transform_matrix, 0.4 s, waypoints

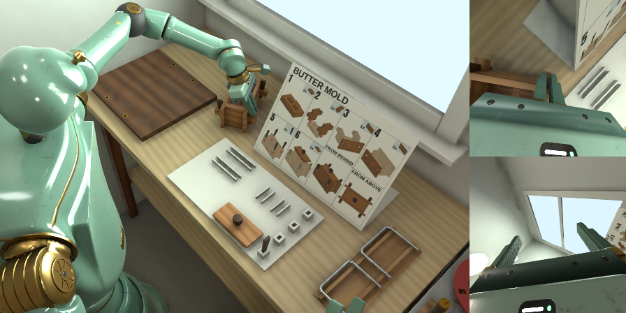R 551 -365 383, 53 59 60, 56 29 -78, 110. L 562 408 90, 33 -17 -93, -46 -89 0, 7. Base. Camera 324 -616 1079, 11 64 -76, 99 -17 1
right matrix: 0.632 0.564 0.531 0.551 -0.753 0.285 0.593 -0.365 0.183 -0.775 0.605 0.383; gripper: 0.110
left matrix: 0.824 -0.460 0.329 0.562 -0.426 -0.888 -0.173 0.408 0.372 0.002 -0.928 0.090; gripper: 0.007
base: 0.000 0.000 0.000

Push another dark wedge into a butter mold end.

left matrix: 0.825 -0.460 0.328 0.562 -0.427 -0.888 -0.173 0.408 0.371 0.002 -0.929 0.089; gripper: 0.036
